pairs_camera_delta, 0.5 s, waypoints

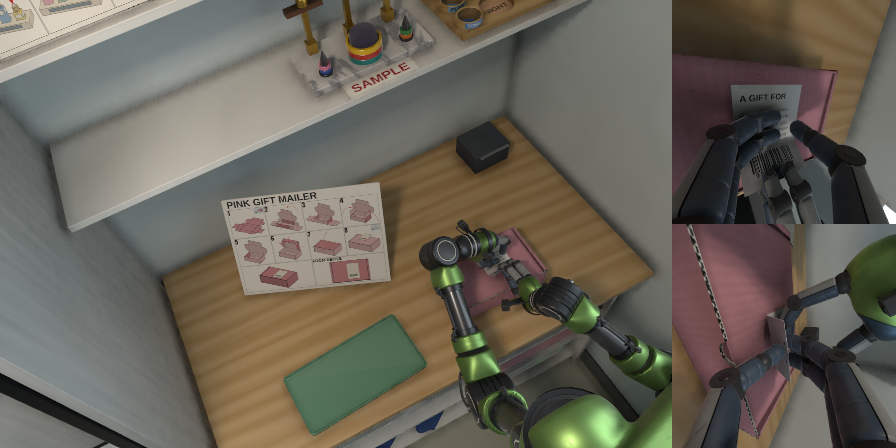R 434 118 1429, -30 -45 84, -29 -80 -53, 0, tips 0 -8 145, 12 8 146, -12 8 146. L 421 80 1468, 58 24 78, 71 -62 -34, 9, tips 0 15 145, 12 -12 146, -12 -11 146. Base. Camera 1411, -14 -54 -83

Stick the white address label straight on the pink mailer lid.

R: position x=+0 y=-1 z=-1 rotation rx=+0.3 ry=-0.1 rz=+0.0 grip=+19 thumb thumb_x=+0 thumb_y=-12 thumb_z=+1 index index_x=+0 index_y=+8 index_z=+0 middle middle_x=+0 middle_y=+8 middle_z=+0 | L: position x=+2 y=+5 z=+2 rotation rx=-0.5 ry=+0.2 rz=+0.0 grip=+11 thumb thumb_x=+0 thumb_y=+0 thumb_z=+0 index index_x=+0 index_y=-9 index_z=+3 middle middle_x=+0 middle_y=-13 middle_z=+4 | base forward=+0 left=+0 turn_left=+0.0
